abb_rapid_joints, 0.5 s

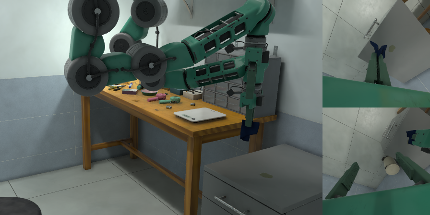R joints -36 -8 94 32 106 164 141, 400 51 1013, 0 0 -100, 0 100 0, 104. L joints 2 -35 69 73 129 136 110, 400 247 832, 0 0 -100, 30 96 0, 3. Torso joints 262. Base. Camera 434 -1110 1254, -26 93 -26, 96 28 3
T_ROB_R: MoveAbsJ [-35.6,-7.8,94.0,31.9,105.9,163.9,141.5], vmax, fine, tool0;
T_ROB_R: g_MoveTo 104.0;
T_ROB_L: MoveAbsJ [1.5,-35.0,68.7,73.4,128.8,136.3,110.0], vmax, fine, tool0;
T_ROB_L: g_MoveTo 3.0;
Set_torso [262.1];
Set_base [0.0,0.0,0.0];

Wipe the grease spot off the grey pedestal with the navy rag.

T_ROB_R: MoveAbsJ [-35.6,-7.7,93.9,31.9,105.9,163.9,141.5], vmax, fine, tool0;
T_ROB_L: MoveAbsJ [4.4,-28.1,60.3,70.2,134.2,128.2,117.3], vmax, fine, tool0;
T_ROB_L: g_MoveTo 0.0;
Set_base [0.1,-0.1,0.0];
